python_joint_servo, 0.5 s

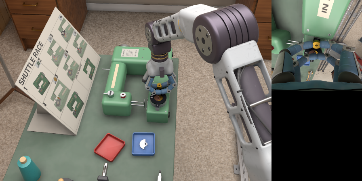R joints 60 46 84 3 57 105, 598 -524 90, -3 14 -99, -97 -24 0, 13, tips 18 -15 130, 18 14 130, -18 6 129, -18 -6 130. Torso joints 410. Base. Camera 550 275 999, 11 -65 -75, -99 -12 -4
arm.servo_j([1.045, 0.811, 1.468, 0.048, 1.001, 1.825])
arm.gripper.move(0.013)
arm.move_thumb(0.018, -0.015, 0.130)
arm.move_index(0.018, 0.014, 0.130)
arm.move_middle(-0.018, 0.006, 0.129)
arm.move_ring(-0.018, -0.006, 0.130)
torso.move(0.410)
base.move(0.000, 0.000, 0.000)

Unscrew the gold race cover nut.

arm.servo_j([1.016, 0.800, 1.489, -0.133, 0.957, 0.861])
arm.gripper.move(0.000)
arm.move_thumb(0.018, -0.007, 0.126)
arm.move_index(0.018, 0.002, 0.123)
arm.move_middle(-0.018, -0.005, 0.123)
arm.move_ring(-0.018, 0.005, 0.123)
